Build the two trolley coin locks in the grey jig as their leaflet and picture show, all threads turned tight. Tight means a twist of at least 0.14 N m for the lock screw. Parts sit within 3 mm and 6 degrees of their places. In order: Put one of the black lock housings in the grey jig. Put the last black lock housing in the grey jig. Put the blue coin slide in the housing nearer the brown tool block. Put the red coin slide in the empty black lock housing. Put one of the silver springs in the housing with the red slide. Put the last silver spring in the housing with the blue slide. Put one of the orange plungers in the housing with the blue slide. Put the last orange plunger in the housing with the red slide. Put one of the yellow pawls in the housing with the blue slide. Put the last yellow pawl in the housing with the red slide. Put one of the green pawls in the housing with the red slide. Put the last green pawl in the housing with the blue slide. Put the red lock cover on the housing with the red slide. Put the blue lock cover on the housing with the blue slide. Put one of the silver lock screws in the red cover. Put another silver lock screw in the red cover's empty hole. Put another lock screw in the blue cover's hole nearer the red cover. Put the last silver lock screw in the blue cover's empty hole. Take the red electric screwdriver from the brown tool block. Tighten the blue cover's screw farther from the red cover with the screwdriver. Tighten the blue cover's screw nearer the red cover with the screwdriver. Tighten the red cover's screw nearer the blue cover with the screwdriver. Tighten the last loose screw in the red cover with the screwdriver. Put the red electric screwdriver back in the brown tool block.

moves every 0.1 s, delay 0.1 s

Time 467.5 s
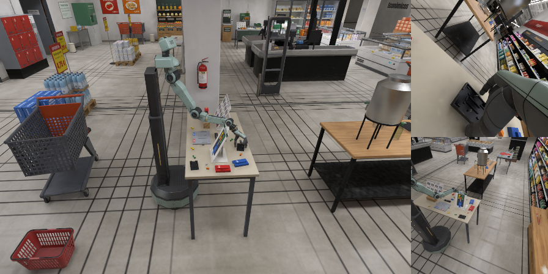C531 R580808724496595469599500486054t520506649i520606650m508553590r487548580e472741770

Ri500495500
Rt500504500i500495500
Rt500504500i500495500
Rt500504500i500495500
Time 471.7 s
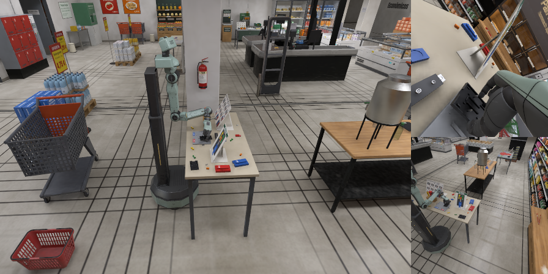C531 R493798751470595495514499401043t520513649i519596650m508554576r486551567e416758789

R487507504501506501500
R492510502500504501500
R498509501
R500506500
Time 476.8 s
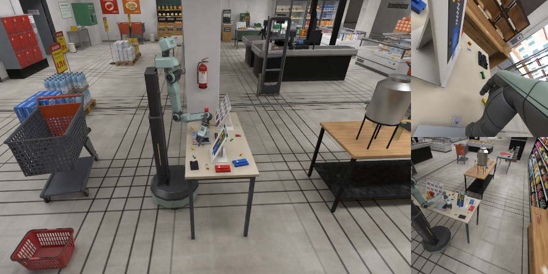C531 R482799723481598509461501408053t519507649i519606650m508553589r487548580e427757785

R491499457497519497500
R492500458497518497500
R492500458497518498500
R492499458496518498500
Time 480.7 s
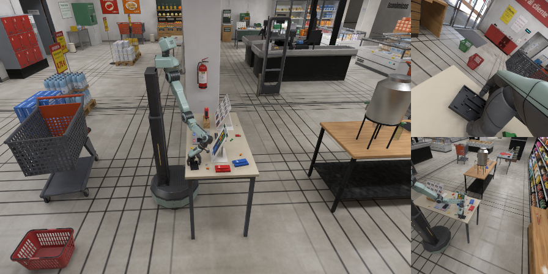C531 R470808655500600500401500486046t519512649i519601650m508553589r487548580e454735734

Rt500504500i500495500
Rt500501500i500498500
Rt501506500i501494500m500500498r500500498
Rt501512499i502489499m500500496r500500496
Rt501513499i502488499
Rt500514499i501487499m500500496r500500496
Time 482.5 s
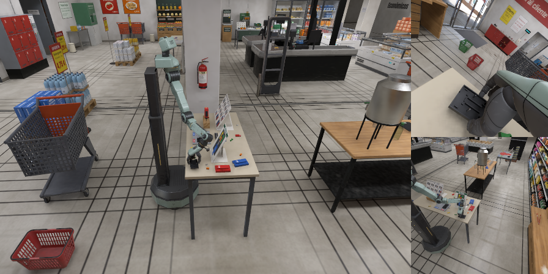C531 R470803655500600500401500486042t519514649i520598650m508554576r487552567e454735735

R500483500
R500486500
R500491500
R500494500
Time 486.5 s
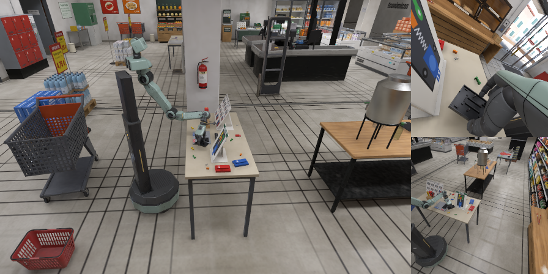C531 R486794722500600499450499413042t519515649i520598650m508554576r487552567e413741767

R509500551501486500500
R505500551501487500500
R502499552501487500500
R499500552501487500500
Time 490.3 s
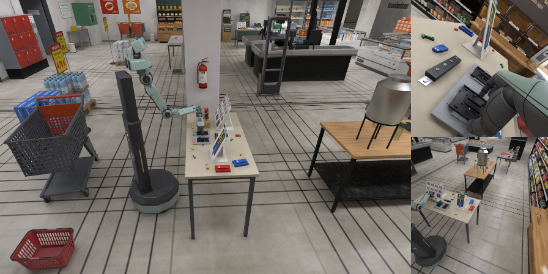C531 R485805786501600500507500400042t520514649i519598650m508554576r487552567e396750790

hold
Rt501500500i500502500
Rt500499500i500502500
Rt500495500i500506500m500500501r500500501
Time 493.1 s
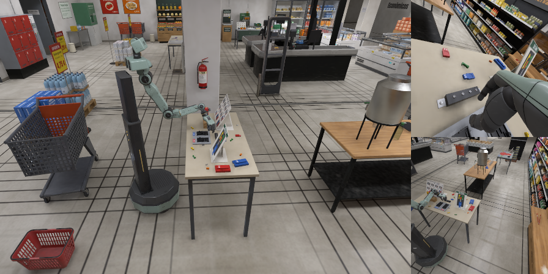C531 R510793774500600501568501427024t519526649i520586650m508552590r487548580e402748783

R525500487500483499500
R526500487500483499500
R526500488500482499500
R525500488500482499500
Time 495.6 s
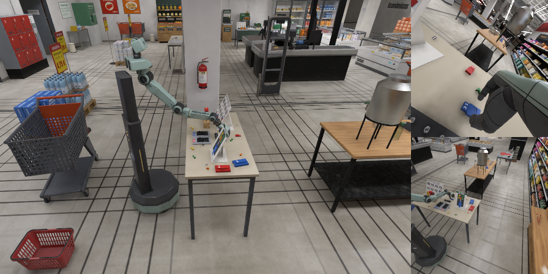C531 R544802759500600500600500504024t519526649i520586650m508552590r487548580e431727766

R500514501
R500511500
R500507500
R499505500
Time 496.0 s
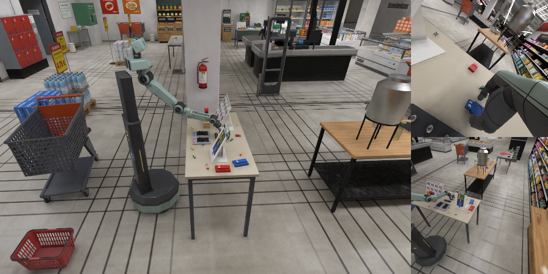C531 R544808759500600500600500504024t519526649i520586650m508552590r487548580e432725766

R500502500
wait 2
Rt500502500i500499500
Rt500505500i500495500
hold
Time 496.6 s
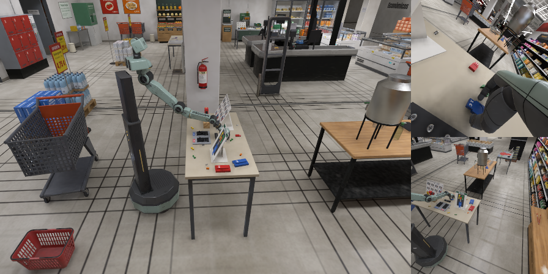C531 R544808759500600500600500504022t520527649i520586650m508552590r487548580e432725766

Rt500504500i500495500
Rt500504500i501495500
Ri501495500
Rt500504500i501495500
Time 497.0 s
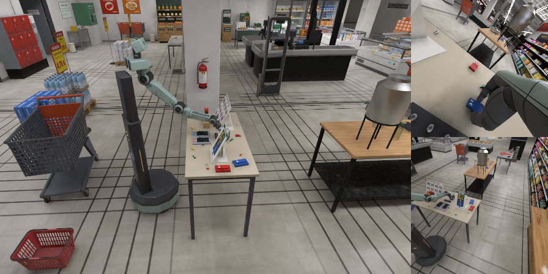C531 R544808759500600500600500504014t520533649i521580650m508552590r487548580e432725766

Rt500502499i500497499m500500499
Rt500507498i500493498m500500497r500500497
Rt501512497i501489497m500499496r500500496
Ri501489497m500500496
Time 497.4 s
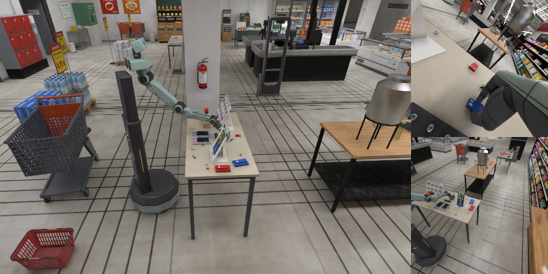C531 R544808759500600500600500504012t520533648i520578650m508552587r487548577e432725766

Rt501513497i502488497m500500496r500500496
Rm500500496
Rm500500496r500500497
Rm500500496r500501497
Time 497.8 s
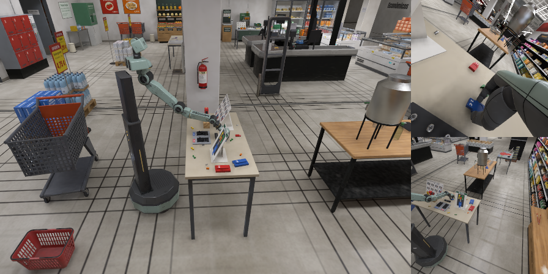C531 R544808759500600500600500504012t519534648i521578650m508552583r487548574e432725766

hold
Rm500500496r500501497
R500498500
R500496500m500501497r500501497
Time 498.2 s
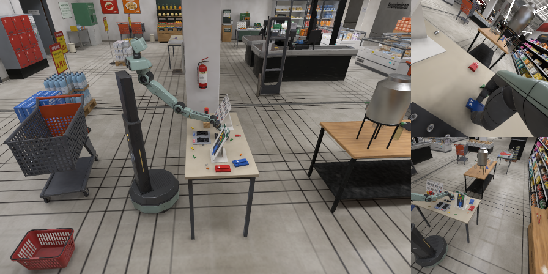C531 R544808759500600500600500504012t519534648i521578650m508552577r487550570e432725766

R500495501
R500492501500499500500
R498488501500497500500m500501499r500501499
R495485501500493500500
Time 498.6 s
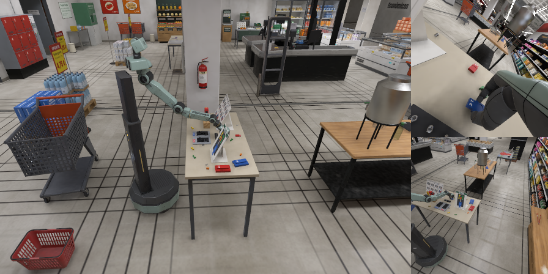C531 R543804759500600500600500506012t519534648i521578650m508553576r487551568e431727766

R491484503500489500500
R485486505501486500500
R478489508501484501500
R473493510500483501500
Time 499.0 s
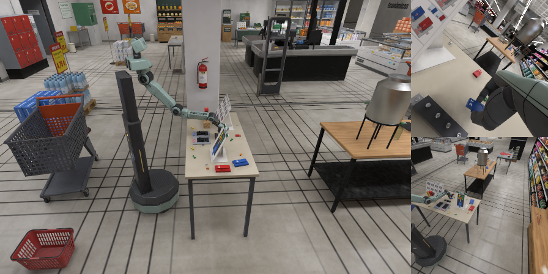C531 R538799761501600500597499523013t519534648i521578650m508554575r487551567e427731766

R471496512500482500500
R470498512501481501500
R470500511501481501500
R471501511501481501500
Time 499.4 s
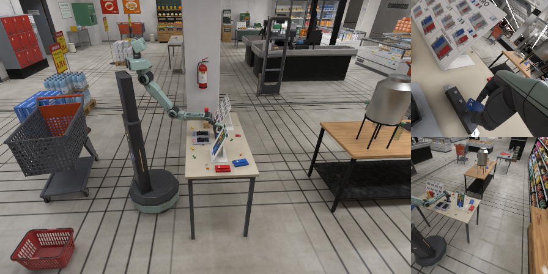C531 R524797767501600500586499552013t519534648i521578650m508554575r487551567e416739765

R470501511500481501500
R470500511500481501500
R470500512501481501500
R470501512501481501500
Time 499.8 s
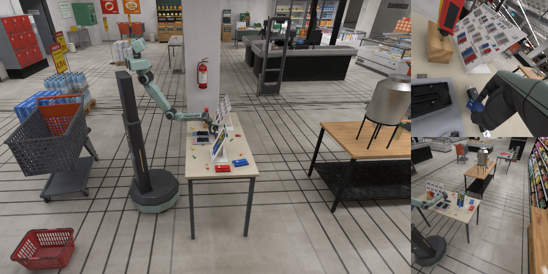C531 R511797772501600500567499574013t519534648i521578650m508554575r487551567e410743766

R471501511500482501500
R470501511500482501500
R470500512501481501500
R470500511501481502500
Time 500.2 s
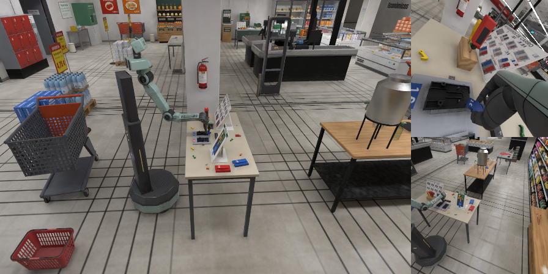C531 R497797777501600500544499590013t519534648i521578650m508554575r487551567e404746767

R471500511500481501500t502512497
R472501511500482501500
R473501511500483501500
R476500510500485501500
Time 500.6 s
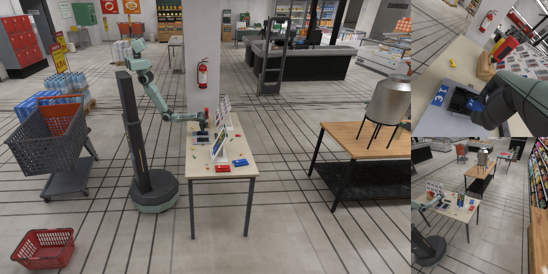C531 R486797781501600500521500598013t520534648i521578650m508554575r487551567e401748768

R478501509500486501500
R482500507501488501500
R484501506501490501500
R489505504500493501500
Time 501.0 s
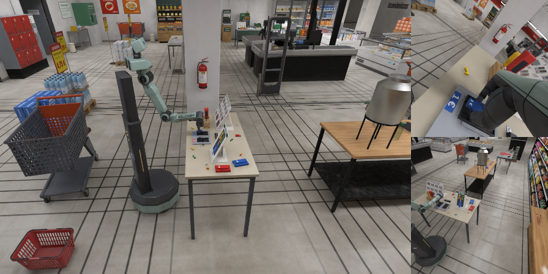C531 R476797785501600501500499600013t520534648i521578650m508554575r487551567e397750770

R493509502500496501500
R497510501
R499508501
R500504500
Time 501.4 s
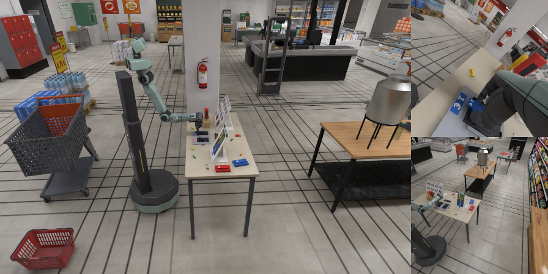C531 R474801785500600501496499600013t520534648i521578650m508554575r487551567e397750771

hold
hold
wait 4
R501502501499500500500
R502504501
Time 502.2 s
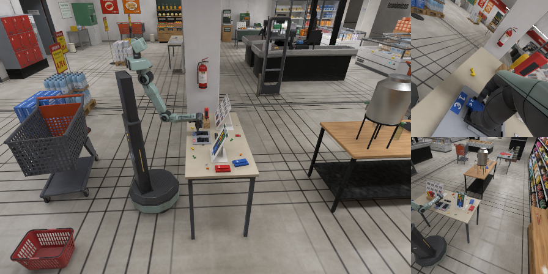C531 R474801785500600501496499600013t520534648i521578650m508554575r487551567e397750771

R501503501
R500502501
R499502500
R499502500
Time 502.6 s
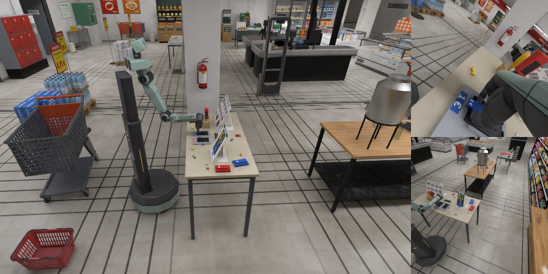C531 R475803786500600500496500600013t520534648i521578650m508554575r487551567e397750771

R499502500
R499502500
hold
R499501500
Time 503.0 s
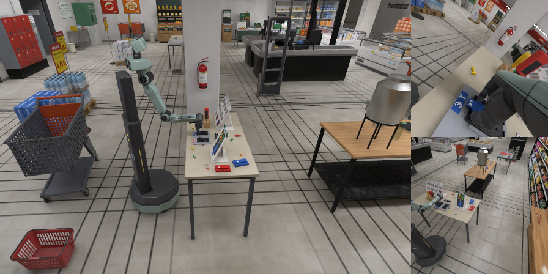C531 R475803785500600500496500600013t520534648i521578650m508554575r487551567e396750771

R500501500
R501502500
hold
hold
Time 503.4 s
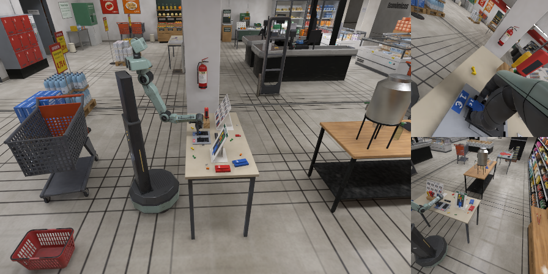C531 R475804785500600500496500600013t520534648i521578650m508554575r487551567e397750771

hold
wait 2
Rt501506499i501494499
Rt499500500i500499500
Rt500499500i500501500
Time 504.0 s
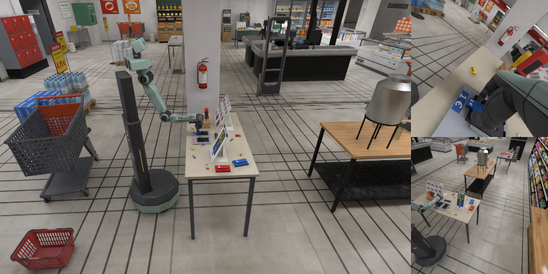C531 R475804785500600500496500600014t520533649i521578650m508554575r487551567e397750771

hold
Rt500499500i500501500
Ri500501500
Rt500497500i499503500
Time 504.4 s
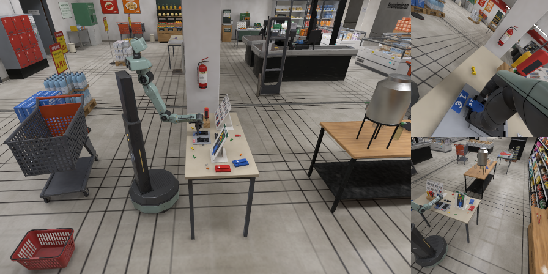C531 R475804785500600500496500600016t520532649i521580650m508554575r487551567e397750771

hold
Rt500496500i499503500
Ri500503500
R500499500
R500498500t500496500i500504500
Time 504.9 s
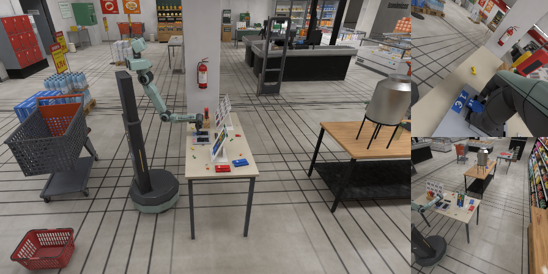C531 R475804785500600500496500600017t520531648i520581650m508554575r487551567e397750771

R500496500
R500494500
R500492500m500498514r500497512
R500489500t500506499i500495499m500498513r500497511
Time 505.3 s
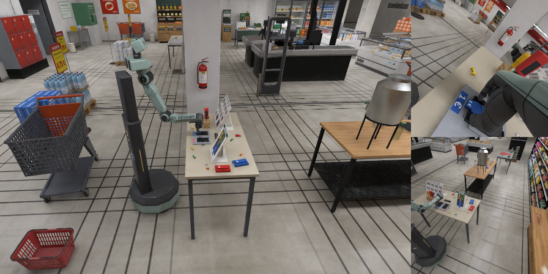C531 R475802785500600500496500600022t520528648i520585650m508554575r487551567e397750771

R502488502t499500500i499500500m500500511r500498510
R507489505500499500500t500501500i499500500r500500503
R513487509t500504500i500496500m500500499r500500499
R519483512500498500500t501510498i502490498m500500496r500500496
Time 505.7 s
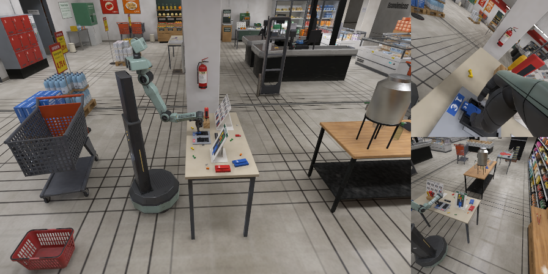C531 R476797786501600500496500600020t520529648i520584650m508552589r487548579e398749771

R524479515500497500500t500498501i500501501m500500501r500500501
R528475519500497500500t499495501i499504501
R531471521500497500500
R532470521500496500500
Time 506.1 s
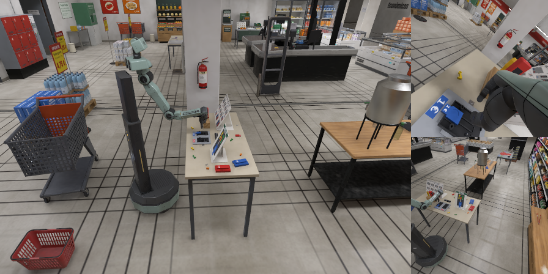C531 R488787794500600499491501600018t519530648i520583650m508552589r487548579e413742773

R531472520501497500500
R528475518501497500500
R524478515500497499500
R520480513500498499500
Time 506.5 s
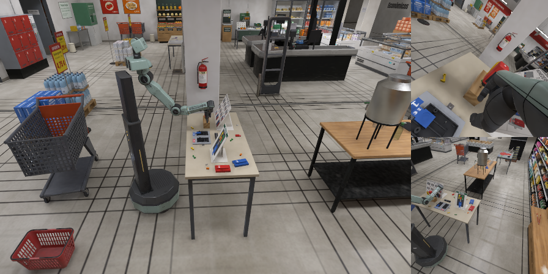C531 R501775803500600500486500599019t519529648i520583650m508552589r487548580e427731777

R517483512
R515486510500499500500
R512490507500498500500
R509492505
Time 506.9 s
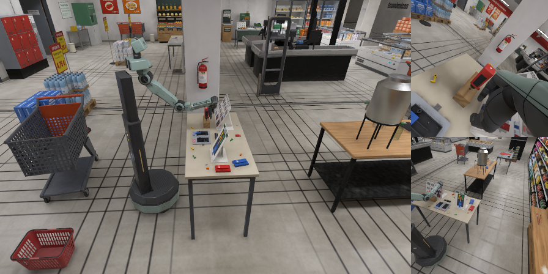C531 R508768807500600500484500599019t519529648i520583650m508552589r487548580e433725778

R505495504
hold
R500499500
hold
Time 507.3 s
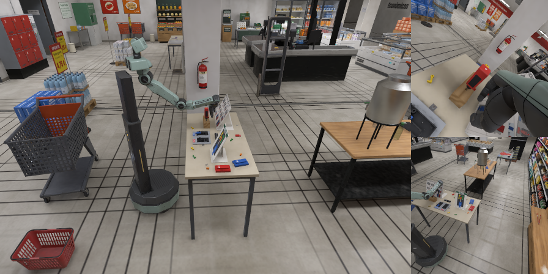C531 R510766809500600500483500598019t519529648i520583650m508552589r487548580e436722779

hold
hold
B500500499
B505500495
B514500486
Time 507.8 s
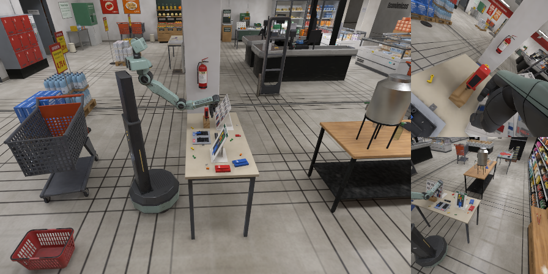C531 R511766809500600500483500599019t519529648i520583650m508552589r487548580e437722778

B523500480
B532500476
R503502501500500500500 B541499469
B548499461
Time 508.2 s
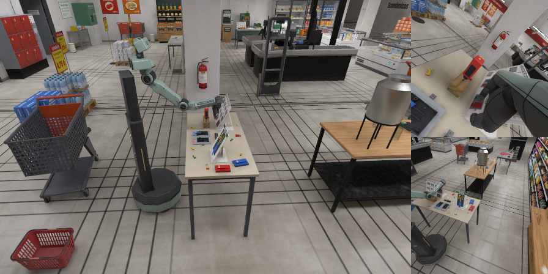C531 R524766798500600500492500600019t519529648i520583650m508552589r487548580e449722775

R501501499 B552499456
B555499450
B557498446
B558498444
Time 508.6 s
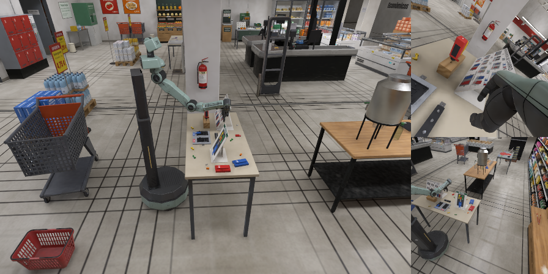C531 R548766779501600500508500600019t519529648i520583650m508552589r487548580e471722768

R500500499 B557499446
B554499448
B549499450
B543499456
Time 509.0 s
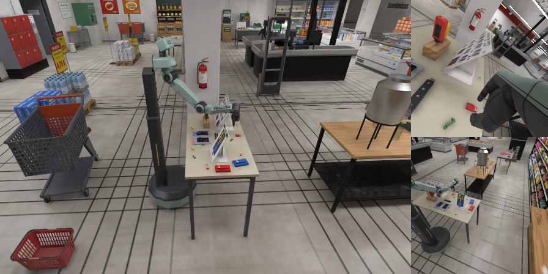C531 R570766755500600500525500597019t519529648i520583650m508552589r487548580e491722757

B535500464
B526500472
R498498502 B518500480
R498498502 B508501490
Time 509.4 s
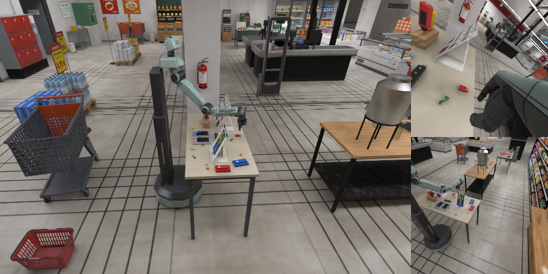C531 R580767739500600500534500594019t519529648i520583650m508552589r487548580e500722750

R499499502
hold
hold
hold
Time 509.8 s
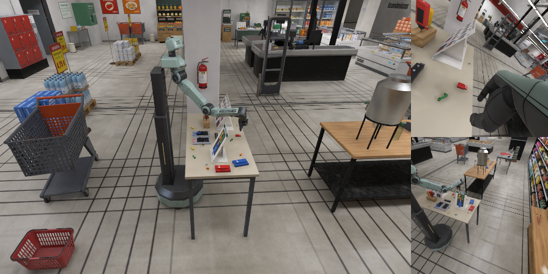C531 R580766738500600500535500594019t519529648i520583650m508552589r487548580e501722750

hold
hold
hold
R500499507500499500500t500499500i500501500 B500500500
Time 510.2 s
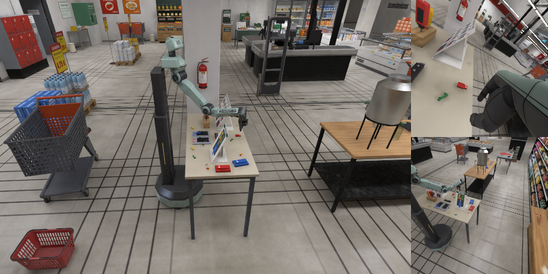C531 R581766738500600500535500594019t519529648i520583650m508552589r487548580e501722750

R501500515500498500500t500497500i500503500
R502501525500497500500
R502500532500496500500
R502500540500494500500
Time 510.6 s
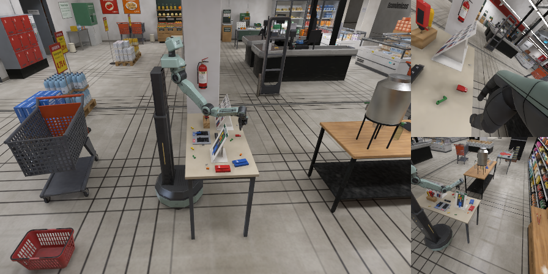C531 R581766744500600500532500595023t519527648i520585650m508552590r487548580e501724753

R503501547500493500500
R503509549500493500500
R503518547501493500500
R503529538501493501500
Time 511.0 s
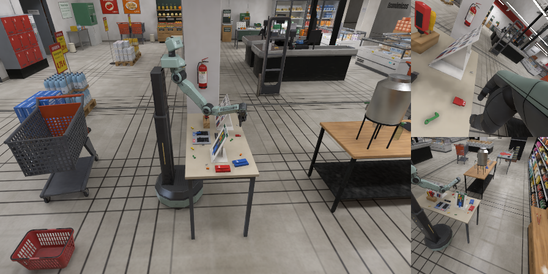C531 R582768764501600499523501597024t519526648i520586650m508552590r487548580e501728763

R503536528501493500500
R501538518501494499500
R500536510500495499500
R500532505500495500500
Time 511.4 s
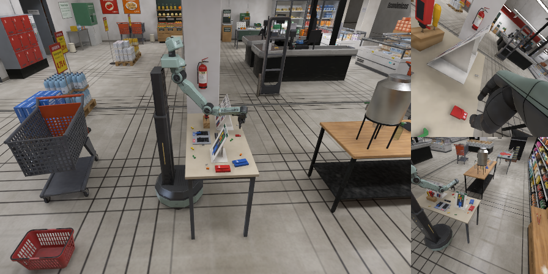C531 R583783777500600500513500599024t519526648i520586650m508552590r487548580e501730769

R500528502500496500500
R501523501500497499500
R500519501500498499500
R500513500
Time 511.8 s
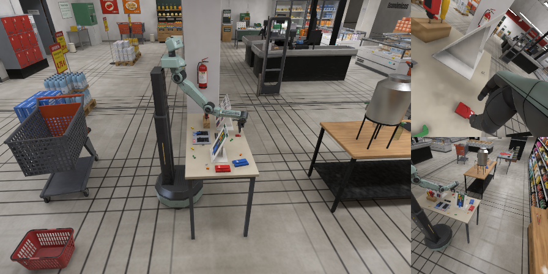C531 R583797779500600500506500600024t519526648i520586650m508552590r487548580e504727770

R500508500
R500504500
hold
R500500500500499500500
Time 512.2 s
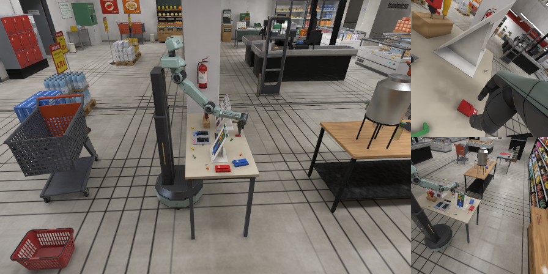C531 R583800779500600500506500600024t519526648i520586650m508552590r487548580e505727770

hold
R500499500500500500500
hold
hold
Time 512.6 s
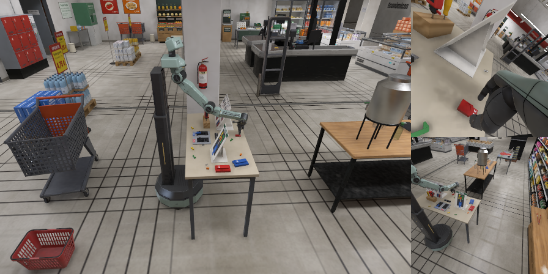C531 R583800779500600500505500600024t519526648i520586650m508552590r487548580e505726770

hold
R497502500
R494505501
R495510501
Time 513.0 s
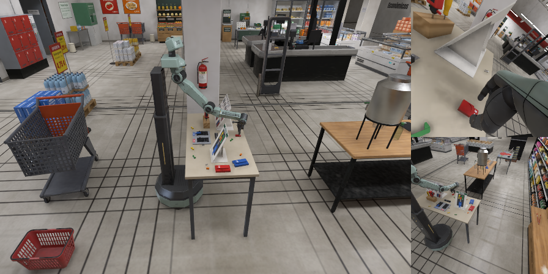C531 R582801779500600500505500600024t519526648i520586650m508552590r487548580e504728770

R497514500
R499514500
R500512500
R500508500
